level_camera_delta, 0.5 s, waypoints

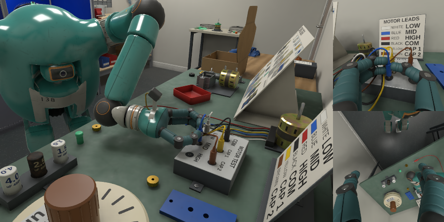R -359 5 576, 0 100 0, 84 0 53, 126, tips 0 -75 146, 12 74 147, -12 74 147. L 95 266 446, 96 2 -29, -29 11 -95, 5, tips 0 12 128, 12 -9 129, -12 -10 130. Base. Camera 338, 2 44 90, 100 -5 0

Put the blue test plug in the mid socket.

R500500500 L500507500500500500495t500486491i500511494m500513493
